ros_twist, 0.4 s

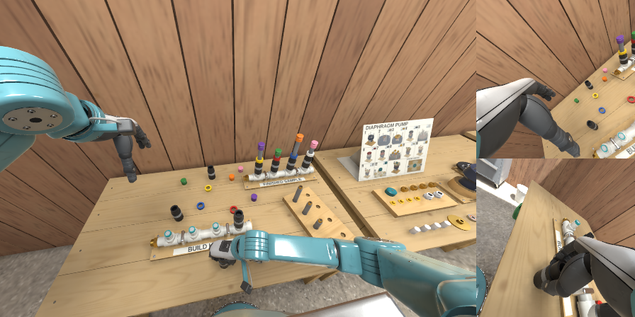R 299 9 52, -1 0 -100, 50 86 0, 33, tips 16 21 124, 21 69 125, 4 69 125. L 441 172 439, 0 0 -100, -100 0 0, 96, tips 15 12 123, 21 -106 124, 4 -106 125. Base. Camera 122 -14 701, 72 -13 -68, -17 -98 0

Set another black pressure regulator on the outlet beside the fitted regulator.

right_twist: {linear: {x: 0.000, y: 0.001, z: 0.024}, angular: {x: 0.00, y: 0.00, z: 0.09}}
right_gripper: {position: 0.018}
right_thumb: {thumb_x: 0.000, thumb_y: 0.000, thumb_z: 0.000}
right_index: {index_x: 0.000, index_y: 0.000, index_z: 0.000}
right_middle: {middle_x: 0.000, middle_y: 0.000, middle_z: 0.000}
left_twist: {linear: {x: 0.000, y: 0.000, z: 0.000}, angular: {x: 0.00, y: 0.00, z: 0.00}}
left_gripper: {position: 0.096}
left_thumb: {thumb_x: 0.000, thumb_y: 0.000, thumb_z: 0.000}
left_index: {index_x: 0.000, index_y: 0.000, index_z: 0.000}
left_middle: {middle_x: 0.000, middle_y: 0.000, middle_z: 0.000}
cmd_vel: {linear: {x: 0.000, y: 0.000}, angular: {z: 0.000}}
